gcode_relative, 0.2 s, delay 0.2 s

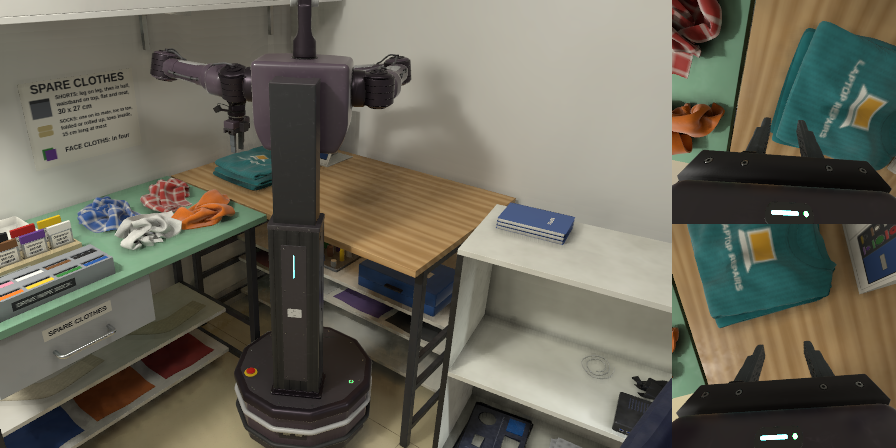R 467 74 991, 18 25 -95, 73 -69 -5, 55. L 415 336 962, 3 5 -100, 93 -35 1, 37. Base. Camera -1660 -290 1661, 90 10 -43, 12 -99 2

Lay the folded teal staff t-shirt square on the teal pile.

T1 G91 G1 X-0.3 Y0.0 Z0.2
T2 G91 G1 X6.7 Y-4.1 Z-19.0 A-0.7 B0.8 C-4.2 S11.9
